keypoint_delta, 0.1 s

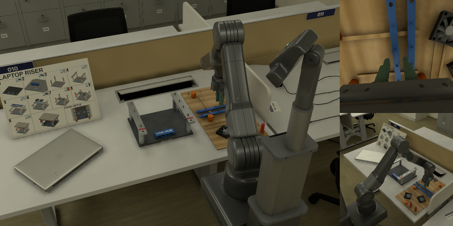R 221 1157 1602, 0 100 0, 33 0 -95, 27. Base. Camera 1213, -1 61 79, 100 2 0

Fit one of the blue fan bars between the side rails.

R500529500499500500499500500 B500500500
